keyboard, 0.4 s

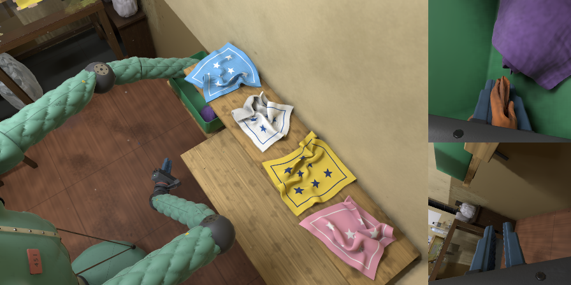R -245 1371 561, 10 20 98, 64 74 -21, 12. L 26 1269 795, 37 61 -70, -28 79 54, 15. Base. Camera 2079, -2 90 43, 100 2 0

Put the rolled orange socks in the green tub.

L> a1 f1 w1 x4
